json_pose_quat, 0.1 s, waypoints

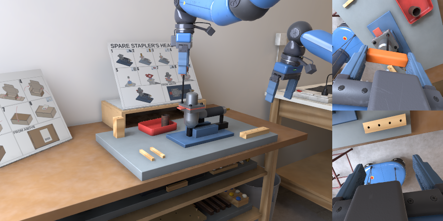R 490 -165 203, 20 -1 -98, -3 -100 0, 94. L 699 105 291, 0 0 -100, 73 -69 0, 75. Base. Camera -100 740 419, 79 -56 -27, -57 -82 2
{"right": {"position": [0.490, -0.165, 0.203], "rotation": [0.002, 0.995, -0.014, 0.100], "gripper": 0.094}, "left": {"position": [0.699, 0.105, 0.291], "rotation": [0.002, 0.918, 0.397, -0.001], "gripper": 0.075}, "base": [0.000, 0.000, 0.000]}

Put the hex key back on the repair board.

{"right": {"rotation": [0.003, 0.995, -0.017, 0.099]}, "left": {"position": [0.700, 0.105, 0.302], "rotation": [0.000, 0.915, 0.404, 0.003], "gripper": 0.066}}
